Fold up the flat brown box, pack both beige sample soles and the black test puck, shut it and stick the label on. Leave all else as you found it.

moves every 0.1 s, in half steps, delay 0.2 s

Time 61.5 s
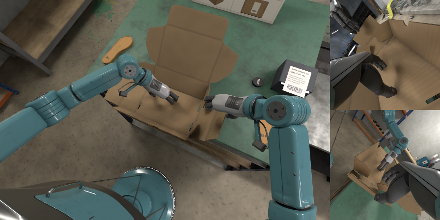C570 R533638297501599515413493548045t515515625i522574625m505574625e552609213 L483673324505600508407502537070t514496624i521412625m504411625e399622296

R480470470513514513500
R462486453517518515500
R469496461511512511500
R487500485
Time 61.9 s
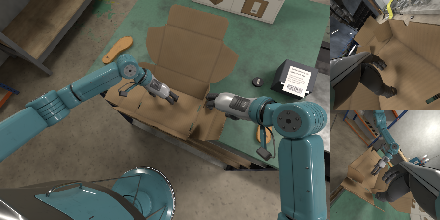C570 R528631292495597524418482555040t515519625i522574625m505574625e555610203 L483673324505600508407502537070t514496624i521412625m504411625e399622296

hold
hold
Rt500497500i500503500m500502500 L494480500t502494501i500504500m500505500
Rt500492500i500508500m500508500 L494440500t502483500i500511500m500508499
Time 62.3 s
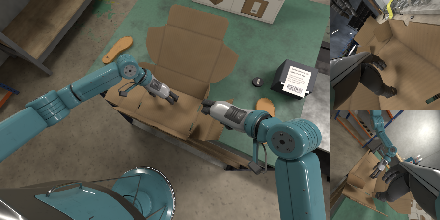C570 R527630290493596526420479556040t515519625i522574625m505574625e555611199 L483673324505600508407502537070t514496624i521412625m504411625e399622296

R498500504498500498500t500487500i500513500m500513500 L498404502500498496500t502472497i499518499m500512499
R491504507496498496500t500487500i500512500m500512500 L492402499502496496500t503464492i499523497m500514498
R472516528490494493500 L470420496503494492500t500505500i500499500m500502501
R450528550487492491500 L448440494503490488500
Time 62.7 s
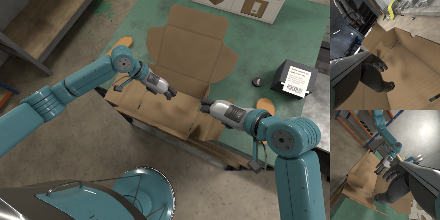C570 R526631290495597525419481556063t515508625i522586626m504586625e555611201 L482657323506599509407502536028t516469622i520430624m504423624e395618300

R439532559487492491500 L436464495503490488500
R461520539 L458482497t499509501
hold
hold
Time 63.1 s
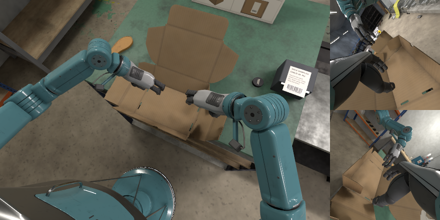C570 R516636300499599516416490553070t515504625i522589625m504589625e549612215 L471648323513599512405509530048t515484624i521422625m504421625e381620300

hold
R498500500
R498500502 L498500500
R489506511498498498500 L488496499500498498500
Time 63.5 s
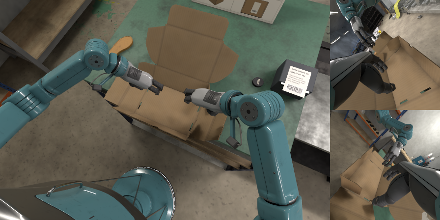C570 R516636300499599517416490553070t515504625i522589625m504589625e549612215 L472648322512599511405508531049t515485624i521421625m504421625e381620300

R472514524496498496500 L472494498500496496500
R453524542494496496500 L454492496502496494500
R440532555494496496500 L440492495502494494500
R435536563494496494500 L432492493502494494500
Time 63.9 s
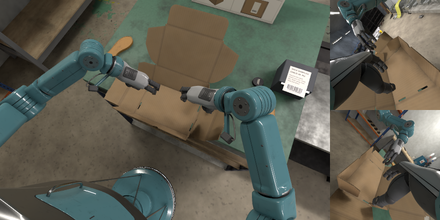C570 R511639305500599514415493552070t515504625i522589625m504589625e545612221 L466647322514598512405510529049t515485624i521421625m504421625e374621299

R435536563494496494500 L432496493502496494500
R457524543496498496500 L454498494500498496500
R483510517 L482500499
R500500502500500500500
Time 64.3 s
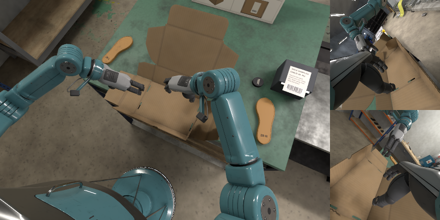C570 R499646317504599510413498549070t515504625i522589625m504589625e534611234 L453645321518597515404514526049t515485624i521421625m504421625e360621295

R502500500
hold
hold
hold
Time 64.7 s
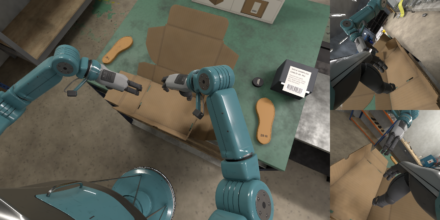C570 R499646317504599510413498549070t515504625i522589625m504589625e533611235 L453645321518597514404514526049t515485624i521421625m504421625e360621295

R502500498
R500500498
R500500498
hold
